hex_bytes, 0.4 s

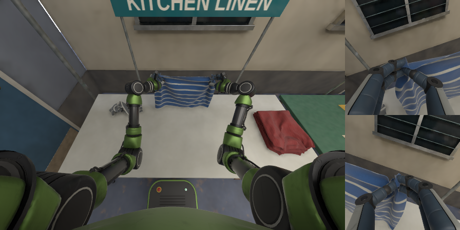R 278 481 634, -14 24 96, 91 -34 22, 0, tips 0 -17 142, 12 -4 144, -12 -4 143. L -92 471 634, 14 24 96, 91 34 -22, 0, tips 0 7 143, 12 -2 145, -12 -1 146. Base. Head 0 55. Camera 1620, 0 82 57, 100 0 0

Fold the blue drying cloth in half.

5BD6DD68A82B78D7F3FFF8008008008008008008008008005D991968C7F27987EAFFF800800800800800800800800800800800800800800
